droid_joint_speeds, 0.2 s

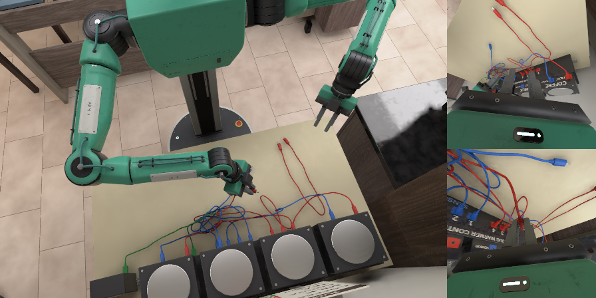R joints 73 21 -94 103 58 -58 30, 551 82 134, 26 43 -87, -85 52 0, 12. L joints 116 95 -120 135 89 -58 -7, 430 352 259, 36 -36 -86, 72 69 1, 26. Torso joints 757. Base. Camera 801 -32 1098, -40 5 -91, 23 97 -4

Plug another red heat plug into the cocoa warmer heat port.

[-0.03, 0.07, 0.15, 0.17, -0.46, -0.50, 1.13, 1.00, 0.00, 0.00, 0.00, 0.00, 0.00, 0.00, 0.00, 0.76, 0.001, 0.000, 0.000, 0.00]
